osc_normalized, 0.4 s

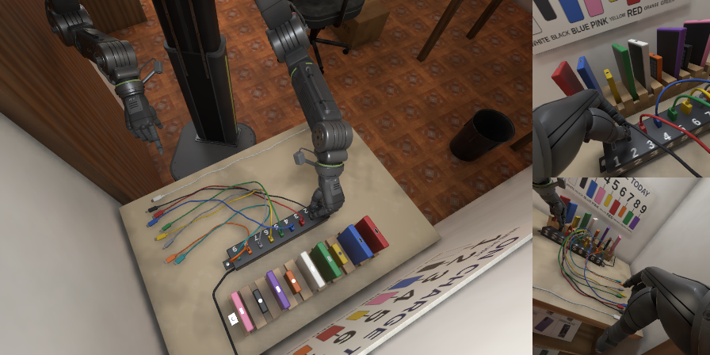R 407 80 142, 18 24 -95, 88 39 26, 60, tips 13 -11 103, 13 88 104, 5 36 63, -9 33 56, -18 33 50. L 524 492 79, 27 -33 -91, -78 -63 0, 0, tips 11 -34 105, 15 -44 106, 5 -38 53, -8 -35 48, -18 -35 43. Base. Camera 763 405 759, -42 -6 -90, -16 99 1

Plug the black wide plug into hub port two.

[-0.002, -0.005, 0.001, 0.000, 0.000, 0.000, -0.50, 0.000, 0.000, 0.000, 0.000, 0.000, 0.000, 0.000, 0.000, 0.000, 0.000, 0.000, 0.000, 0.000, 0.000, 0.000, -0.002, 0.002, -0.037, 0.003, 0.005, 0.001, 1.00, 0.000, 0.000, 0.000, 0.000, 0.000, 0.000, 0.000, 0.000, 0.000, 0.000, 0.000, 0.000, 0.000, 0.000, 0.000, 0.000, 0.000, 0.000]
